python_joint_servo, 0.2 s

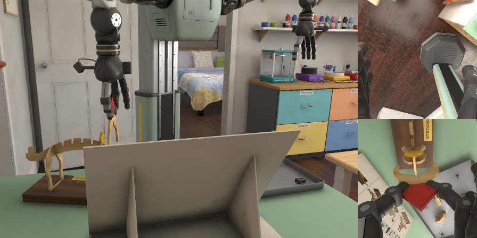R joints 97 103 -106 111 -82 -3 -32, 303 -559 248, 0 3 -100, -63 77 2, 22, tips 0 -20 144, 23 79 144, 0 19 146, -23 79 144. L joints 133 64 -130 123 -80 14 -126, 424 349 371, 0 0 -100, 0 -100 0, 126, tips 0 76 145, 23 -74 147, 0 -74 147, -23 -74 147. Torso joints 841. Base. Camera 1003 -1040 439, -67 70 -25, 72 69 1
right.servo_j([1.701, 1.798, -1.856, 1.934, -1.430, -0.055, -0.554])
right.gripper.move(0.022)
right.move_thumb(0.000, -0.020, 0.144)
right.move_index(0.023, 0.079, 0.144)
right.move_middle(0.000, 0.019, 0.146)
right.move_ring(-0.023, 0.079, 0.144)
left.servo_j([2.316, 1.122, -2.263, 2.155, -1.403, 0.249, -2.196])
left.gripper.move(0.126)
left.move_thumb(0.000, 0.076, 0.145)
left.move_index(0.023, -0.074, 0.147)
left.move_middle(0.000, -0.074, 0.147)
left.move_ring(-0.023, -0.074, 0.147)
torso.move(0.841)
base.move(0.000, 0.000, 0.000)

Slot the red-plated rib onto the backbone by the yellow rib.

right.servo_j([1.517, 1.887, -1.725, 1.895, -1.382, -0.020, -0.664])
right.gripper.move(0.007)
right.move_thumb(0.000, -0.007, 0.139)
right.move_middle(0.000, -0.004, 0.136)
left.servo_j([2.315, 1.121, -2.263, 2.154, -1.403, 0.249, -2.196])
